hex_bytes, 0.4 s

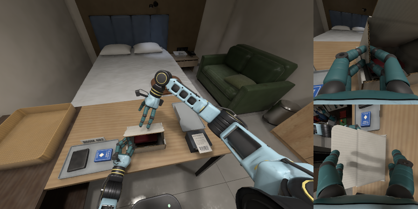R -67 427 339, -44 85 -30, -17 25 95, 112, tips 19 -66 131, 19 66 131, -19 66 131, -19 -66 131. L -164 559 273, 9 0 100, 99 -8 -9, 0, tips 19 8 130, 19 -4 130, -19 -6 129, -19 6 130. Base. Camera 1458, 0 70 71, 100 0 0

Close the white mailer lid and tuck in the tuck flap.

75D7A29528E2690883000800800800800800800800800800800800800800800800800800800FFF800800800800800800800800800800800800800800800
